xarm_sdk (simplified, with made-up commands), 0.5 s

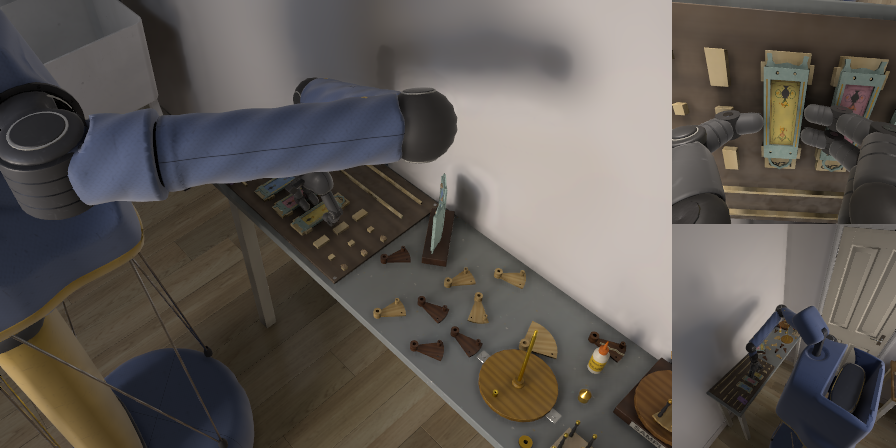R 596 -90 821, 0 -1 -100, -11 99 -1, 45, tips 0 -35 159, 15 32 160, -15 32 160. Base. Camera 58 -1063 2033, 34 56 -75, 82 -57 -5
arm.set_servo_cartesian([596.3, -90.5, 820.9, -179.5, 0.2, -173.5])
arm.set_gripper_position(249)
arm.move_thumb(0.0, -35.3, 158.5)
arm.move_index(15.2, 31.9, 159.5)
arm.move_middle(-15.2, 31.7, 159.8)
base.move(0.0, 0.0, 0.0)

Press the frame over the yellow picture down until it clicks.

arm.set_servo_cartesian([595.5, -90.4, 828.8, -179.5, 0.2, -173.5])
arm.set_gripper_position(246)
arm.move_thumb(0.0, -33.8, 158.5)
arm.move_index(15.2, 32.1, 159.6)
arm.move_middle(-15.2, 32.5, 159.9)
